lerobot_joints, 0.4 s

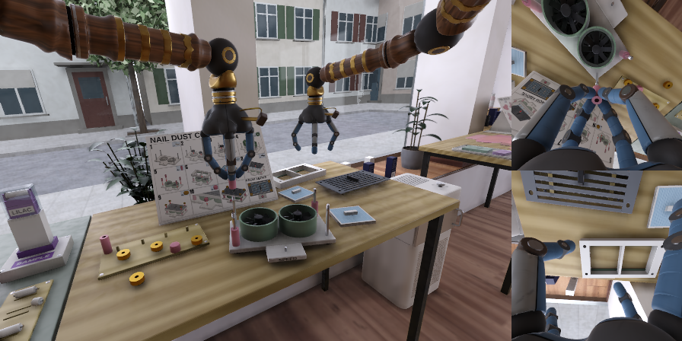R joints 53 73 -93 63 75 -80 -35, 779 -516 134, 0 0 -100, 68 73 0, 111, tips 0 -65 179, 146 0 158, 0 66 179, -146 0 158. L joints 23 76 -101 105 73 -83 63, 582 -29 175, 0 0 -100, -93 35 0, 13, tips 0 17 179, 17 0 178, 0 -16 179, -16 0 179. Torso joints 482. Base. Camera 8 219 378, 83 -47 -31, -51 -86 -6
{"right_j1.pos": 53.2, "right_j2.pos": 72.5, "right_j3.pos": -92.6, "right_j4.pos": 63.2, "right_j5.pos": 75.3, "right_j6.pos": -79.7, "right_j7.pos": -35.2, "right_grip.pos": 57, "right_thumb_x.pos": 0.0, "right_thumb_y.pos": -65.5, "right_thumb_z.pos": 178.8, "right_index_x.pos": 145.9, "right_index_y.pos": 0.0, "right_index_z.pos": 157.6, "right_middle_x.pos": 0.0, "right_middle_y.pos": 65.5, "right_middle_z.pos": 178.7, "right_ring_x.pos": -145.8, "right_ring_y.pos": -0.1, "right_ring_z.pos": 157.5, "left_j1.pos": 23.5, "left_j2.pos": 75.6, "left_j3.pos": -101.1, "left_j4.pos": 105.1, "left_j5.pos": 72.6, "left_j6.pos": -83.3, "left_j7.pos": 63.2, "left_grip.pos": 7, "left_thumb_x.pos": 0.0, "left_thumb_y.pos": 16.9, "left_thumb_z.pos": 178.5, "left_index_x.pos": 16.6, "left_index_y.pos": 0.4, "left_index_z.pos": 178.4, "left_middle_x.pos": 0.4, "left_middle_y.pos": -15.5, "left_middle_z.pos": 178.5, "left_ring_x.pos": -15.8, "left_ring_y.pos": 0.3, "left_ring_z.pos": 178.8, "t1.pos": 481.6, "forward.pos": 0.0, "left.pos": 0.0, "turn_left.pos": 0.0}

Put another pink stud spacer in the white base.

{"right_j1.pos": 53.2, "right_j2.pos": 72.6, "right_j3.pos": -92.6, "right_j4.pos": 63.3, "right_j5.pos": 75.3, "right_j6.pos": -79.7, "right_j7.pos": -35.1, "right_grip.pos": 58, "right_thumb_x.pos": 0.0, "right_thumb_y.pos": -65.4, "right_thumb_z.pos": 178.8, "right_index_x.pos": 146.4, "right_index_y.pos": 0.0, "right_index_z.pos": 157.0, "right_middle_x.pos": 0.0, "right_middle_y.pos": 66.1, "right_middle_z.pos": 178.7, "right_ring_x.pos": -146.1, "right_ring_y.pos": -0.1, "right_ring_z.pos": 157.5, "left_j1.pos": 22.9, "left_j2.pos": 73.8, "left_j3.pos": -102.4, "left_j4.pos": 103.0, "left_j5.pos": 71.2, "left_j6.pos": -82.6, "left_j7.pos": 62.3, "left_grip.pos": 0, "left_thumb_x.pos": 0.0, "left_thumb_y.pos": 7.4, "left_thumb_z.pos": 173.4, "left_index_x.pos": 2.5, "left_index_y.pos": 0.9, "left_index_z.pos": 170.4, "left_middle_x.pos": 0.0, "left_middle_y.pos": -0.6, "left_middle_z.pos": 170.6, "left_ring_x.pos": 0.0, "left_ring_y.pos": -1.4, "left_ring_z.pos": 169.8, "t1.pos": 481.6, "forward.pos": 0.1, "left.pos": 0.0, "turn_left.pos": 0.0}
